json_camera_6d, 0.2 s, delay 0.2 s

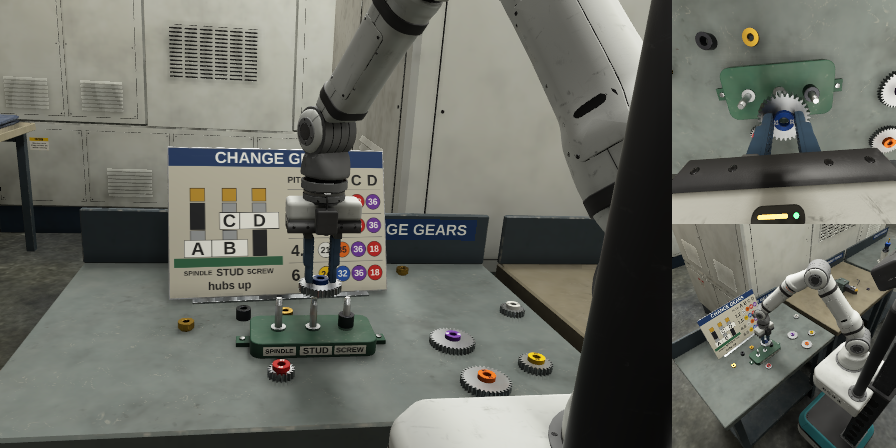R -24 78 883, -5 96 27, 99 0 16, 26. Base. Camera 1306, 6 -96 -28
{"arm": {"position": [-0.024, 0.078, 0.883], "rotation": [-0.157, -0.275, 0.949, 0.986, 0.003, 0.164], "gripper": 0.026}, "base": [0.000, 0.000, 0.000]}

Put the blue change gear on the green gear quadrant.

{"arm": {"position": [-0.033, 0.085, 0.893], "rotation": [-0.157, -0.279, 0.947, 0.986, 0.006, 0.165], "gripper": 0.018}, "base": [0.000, 0.000, 0.000]}
